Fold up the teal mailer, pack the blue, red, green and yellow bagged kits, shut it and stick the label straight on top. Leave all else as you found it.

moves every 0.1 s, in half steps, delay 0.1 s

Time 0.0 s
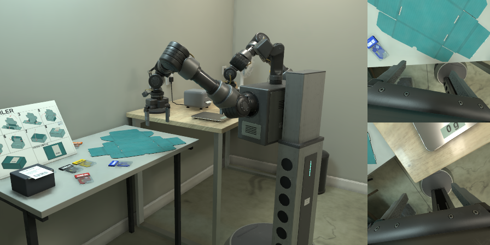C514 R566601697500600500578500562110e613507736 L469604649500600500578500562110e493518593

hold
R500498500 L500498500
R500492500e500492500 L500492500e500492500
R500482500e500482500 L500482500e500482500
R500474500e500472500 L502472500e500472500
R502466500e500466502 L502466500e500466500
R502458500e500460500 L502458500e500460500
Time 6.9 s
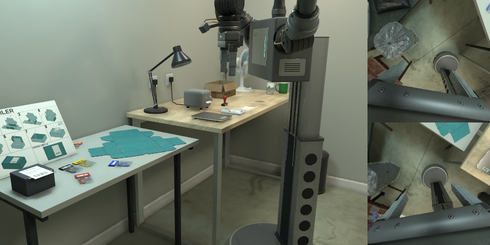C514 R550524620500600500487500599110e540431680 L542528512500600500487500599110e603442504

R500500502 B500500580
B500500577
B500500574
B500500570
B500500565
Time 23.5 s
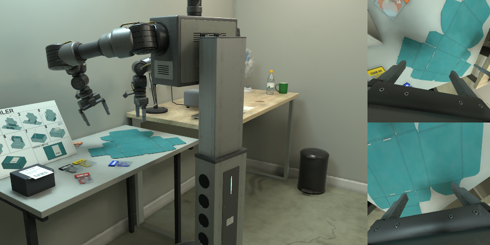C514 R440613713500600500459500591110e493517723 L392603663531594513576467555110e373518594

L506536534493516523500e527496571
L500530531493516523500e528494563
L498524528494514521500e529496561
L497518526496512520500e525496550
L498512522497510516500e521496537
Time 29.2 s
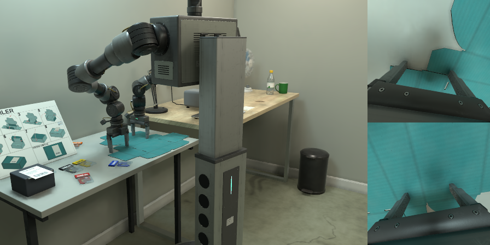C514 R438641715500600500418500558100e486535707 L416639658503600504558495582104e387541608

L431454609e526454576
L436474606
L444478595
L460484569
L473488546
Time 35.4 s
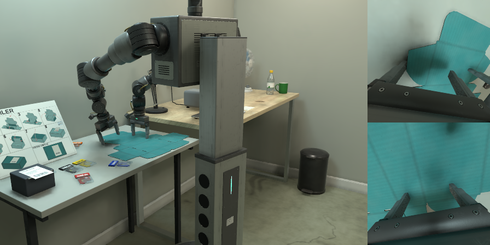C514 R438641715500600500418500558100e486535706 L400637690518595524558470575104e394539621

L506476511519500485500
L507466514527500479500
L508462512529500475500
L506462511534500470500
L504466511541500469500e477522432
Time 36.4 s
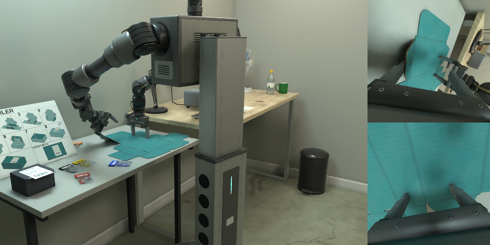C514 R438641715500600501418500558100e486535706 L401625692546565560540424551104e386546599

hold
hold
hold
L495510497500500500460
L491516492500500500460
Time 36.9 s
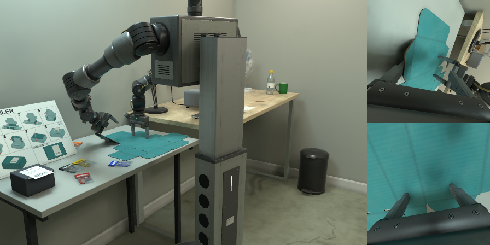C514 R438641715500600500418500558100e486535706 L402626693547564561539423551104e387547599

L488522489500500500460
L488520489500500500460
L488520489500500500460
L490520490500500500460
L490520490502500500460
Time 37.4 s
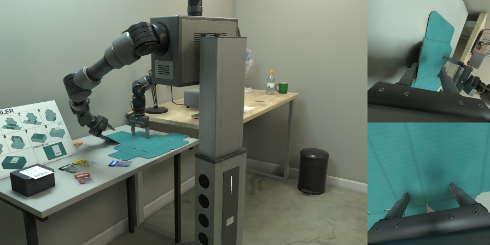C514 R438641715500600500418500558100e486535706 L400631690547564561540423550049e388549599

L489518492502500500460
L490518490500500500473
R500514500 L489516492
R500504500 L498508500
R500490498 L502504502
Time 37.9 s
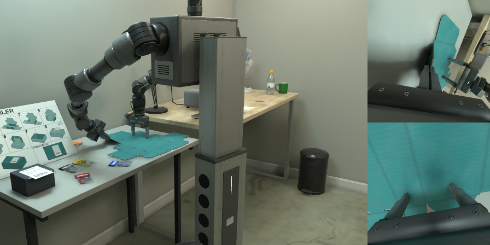C514 R438641715500600500419500558100e486535706 L397635686546564561540423550003e389551598

R500484498
R500482500
R500488498
hold
L500502500500500502500
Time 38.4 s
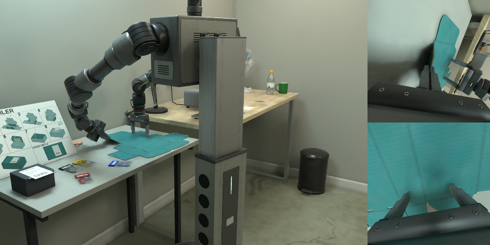C514 R438638715500600500418500558100e487532709 L397636687546564562540423550002e389551598

hold
hold
hold
hold
hold
L501498496
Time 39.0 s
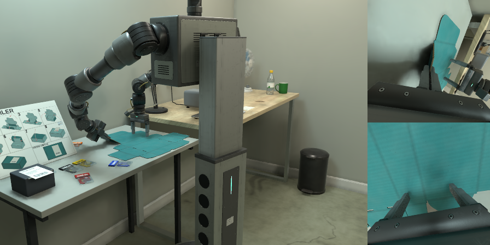C514 R438638715500600500418500558100e487532709 L397636687546564562540423550002e389551598

hold
hold
hold
hold
R515496489500500500460
R531492476500500500460
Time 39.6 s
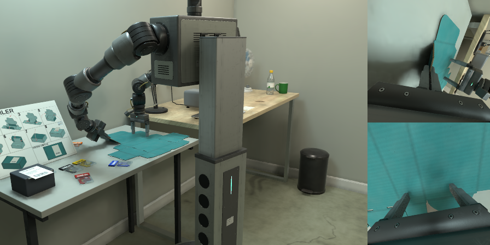C514 R438638715500600500418500558100e487532709 L397635686546564562540423550002e388551597

R549488459500500500460
R562488445500500500460
R578492428500500500468
R592496414
R598498405e535512527
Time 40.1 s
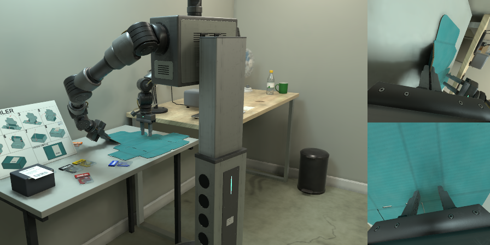C514 R448636705500600501418499558046e496530720 L397636686546564562540423550002e388551597

R598502405e524516513
R593516410e516530499
R581528422
R553528449
R520520482 L500498500502500500500
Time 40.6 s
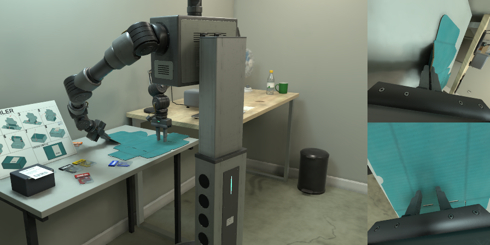C514 R472638683500600501418499558035e502536723 L397635686546564562540423550002e389551597

R503520496 L502488498513502505500
R500522500 L505474493529502510500
L511454486546504517500
L516440479558508524500
L526432473569516530500e497518402
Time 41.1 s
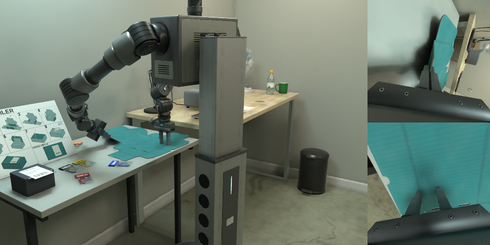C514 R476641679500600501418500558035e503539722 L398632686543558569545420539002e387553586

R500518500 L535426468577522536500e504518419
L546428462580530538500e510516441
L553436458578534540500e511516464
L556448456570540536500
L555460458559544530500
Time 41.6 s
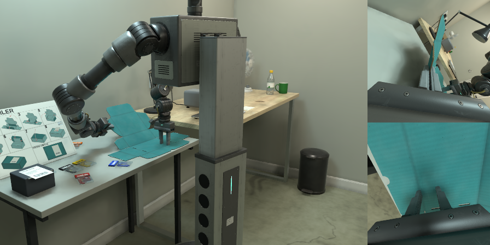C514 R476641679500600501418500557035e503539722 L405615678542520588570431482002e388558567

L553474462547546522500
L552484463536544515500
L557492460527532518500
L562500457520516520500
L564510456516506520500
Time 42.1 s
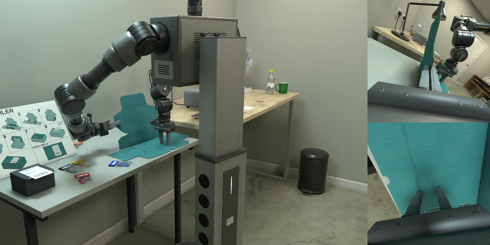C514 R476641679500600501418500557035e503539722 L418606667569496572568471433002e388557570

L562520457515504519500
L554528464513504519500
L545530470511502516500
L535530478507502514500
L525526487506500511500
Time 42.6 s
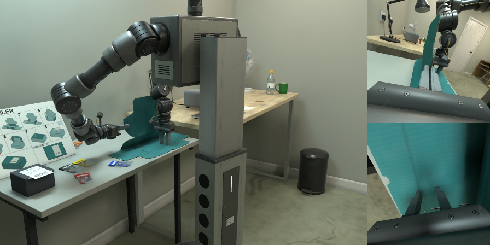C514 R476641679500600501418500557035e503539722 L430608657571498570570493429002e387556564

L513518494
L504510503498500500500
L482498519486500487500
L460486537475498473500
L439482551467492463500
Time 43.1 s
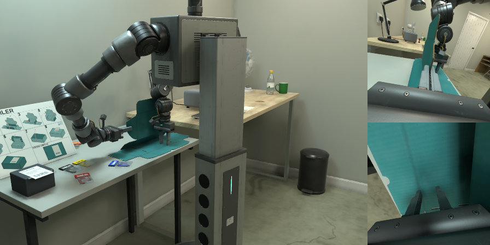C514 R476641679500600501418500557035e503539722 L434611655571499570570500429002e387557563

L431488558463488460500
L426502563459486459500
L426514563458488457500
L437524553461488462500
L451528543465488471500
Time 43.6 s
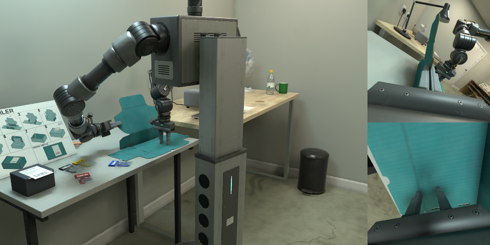C514 R476641679500600501418500557035e503539722 L417608668565497576566453441002e389559568

L467524530473490480500
L480518520482492486500
L489512512489496494500
hold
L499504506
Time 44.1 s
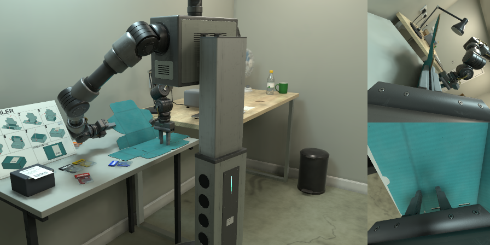C514 R476641679500600501418500557035e503539722 L409612674560501580560433457002e391561572

hold
L501504504500500500500
hold
hold
L501502504500500500518
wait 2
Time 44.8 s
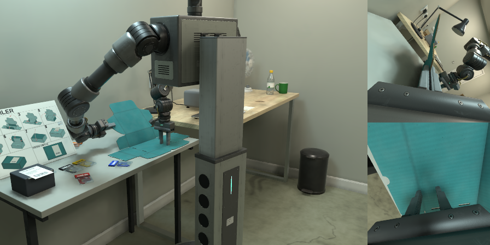C514 R476641679500600501418500557035e503539722 L408612674559502581560432457002e391561573

hold
L498502502
hold
L486502477
L464500434
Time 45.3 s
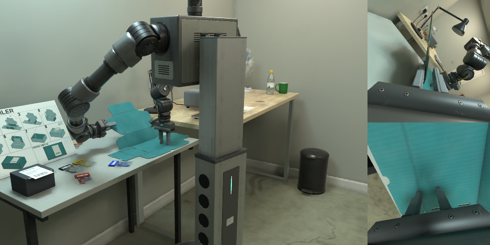C514 R476641679500600501418500557035e503539722 L409612675559502581560432457020e391562573

L475500399494504511500e464452424
L520498390482512527500
L564496394473520542500
L587498401468522549500
L596500405467524551500
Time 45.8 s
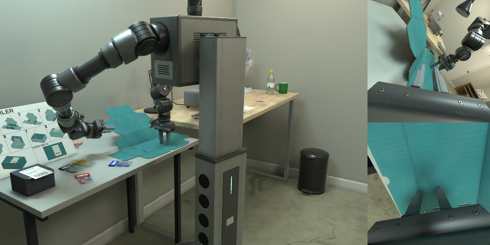C514 R476641679500600501418500557035e503539722 L410612653563519576568438460020e381547556

L600502406467526553500
R495502507 L607508425467526551500e480450496
R487474524 L617518456467526551500
R472460549 L627526485465528552500
R458470575 L629532505465526552500
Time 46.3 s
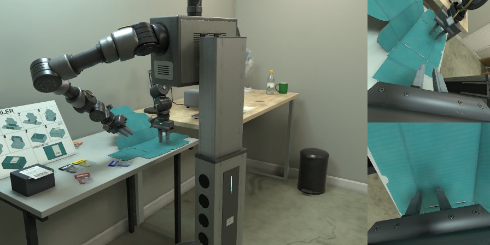C514 R474638681500600501418500558035e503537723 L440614632555568549583463458020e375532551

R453496580e501472515 L626532513467524551500
R459514573 L611530516473522546500e557556727
R466524557 L595526515476520540500e589542730
R475522536 L595528517478518538500e625522743
R489516514 L590532520478516538500
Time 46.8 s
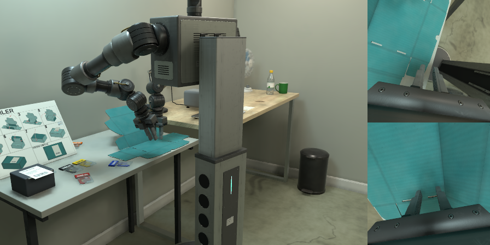C514 R465639697501600500418500558035e504532726 L465620635532592522585483450020e384543598

R499512504 L587536525478516540500
R502512500 L575546533478516536500e681492656
R500512500 L561556541481514533500e659500605
R500512498 L540552536486508522500e608510554
R500514498 L524538525e558516518
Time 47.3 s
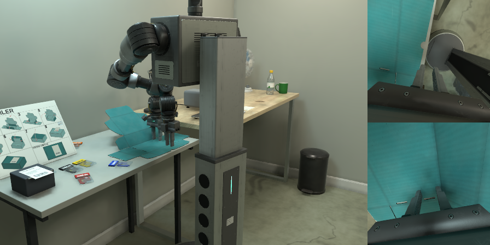C514 R464641700500600500418500558035e503533725 L486632643502600502579500439020e424543643

L507520514e518510502
R500516498 L503508507e504504501
hold
hold
hold
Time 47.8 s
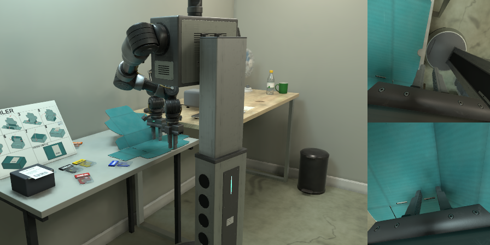C514 R464641700500600501418500558035e503533725 L488636645500600500579500439020e431545645

hold
hold
hold
L497500504
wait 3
L496516499500500500480
L496528499
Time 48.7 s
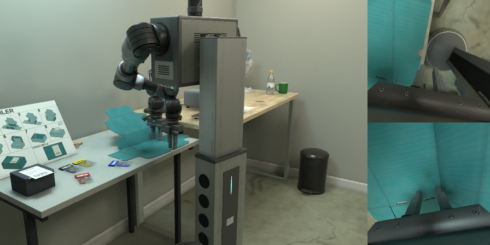C514 R464641700500600501418500558035e503533725 L488636645500600500579500439020e431545645

L494530501
L491522504
L488516508
L485512511
L483508513
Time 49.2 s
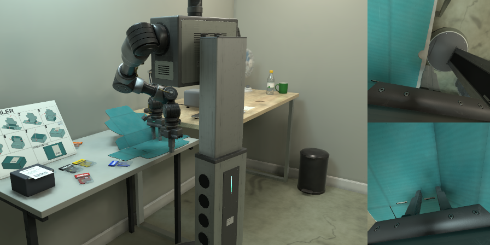C514 R464641700500600501418500558035e503533725 L487641646500600500579500439000e430548643

L483504515
L483504513
L488504510
L491502506
L491500506
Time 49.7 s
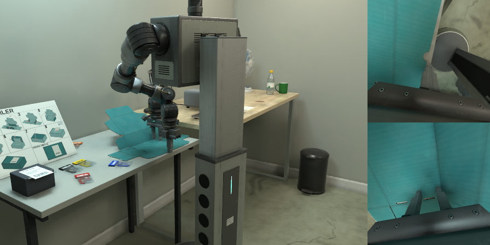C514 R464641700500600501418500558035e503533725 L485642648500600500579499439000e428548642

L490490508
L490478508502500500500
L487468512
L482462517
L475458522e483458515
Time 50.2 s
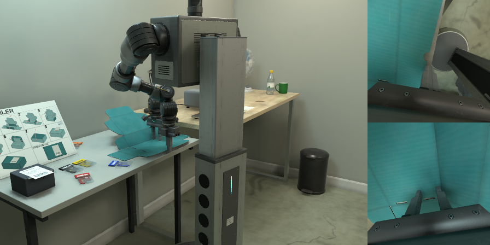C514 R464641700500600501419500558035e503534725 L483639648501600500579499439000e427546643

L475458526e483458513
R503516496 L496478509e502480511
L520506492
L527544485
L518562489
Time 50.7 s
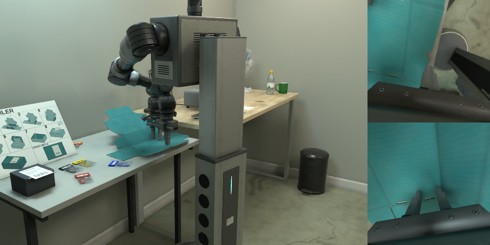C514 R463641700500600501419500558035e503533725 L482632649500600500579500439000e426541645

L500546498
L488510508
L481478515
L478458518
L471450523
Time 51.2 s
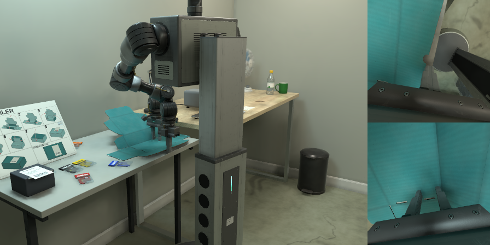C514 R463641700500600501419500558035e503533725 L483639649500600500579500439000e427545643

L464454529
L454464536
L447478542
L439494549e466470495
L435510552
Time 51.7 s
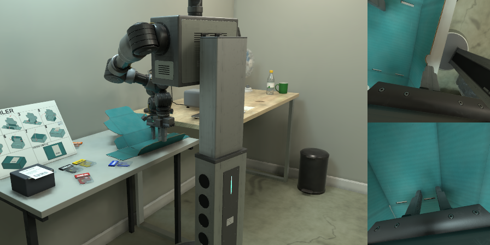C514 R463641700500600501419499558035e503533725 L477629653501600500579499438000e420536644

L440522547
L450526537
L459530531
L467534522
L477534514
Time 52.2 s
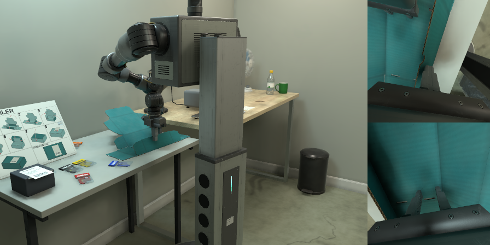C514 R463641700500600501419499558034e503533725 L463632664501600501579500439000e414534642

L484528509
L487524506
L491518502
L506496491
L523474476
